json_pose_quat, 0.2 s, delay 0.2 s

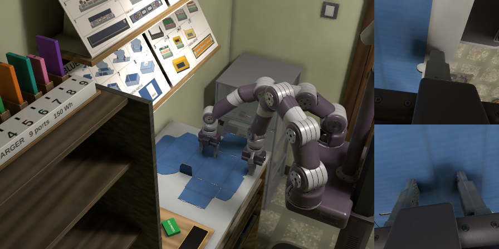R 553 -43 15, 0 0 -100, 100 0 0, 60. L 327 -13 18, 1 1 -100, -100 1 -1, 0. Base. Camera -89 1360 1347, 38 -70 -60, -88 -47 -1
{"right": {"position": [0.553, -0.043, 0.015], "rotation": [0.001, 0.707, 0.707, 0.000], "gripper": 0.060}, "left": {"position": [0.327, -0.013, 0.018], "rotation": [0.006, -0.704, 0.711, -0.002], "gripper": 0.000}, "base": [0.000, 0.000, 0.000]}

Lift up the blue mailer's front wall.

{"right": {"position": [0.551, -0.042, 0.004], "rotation": [-0.001, 0.709, 0.706, -0.001]}, "left": {"position": [0.327, -0.015, 0.008], "rotation": [0.002, -0.705, 0.710, -0.005]}}
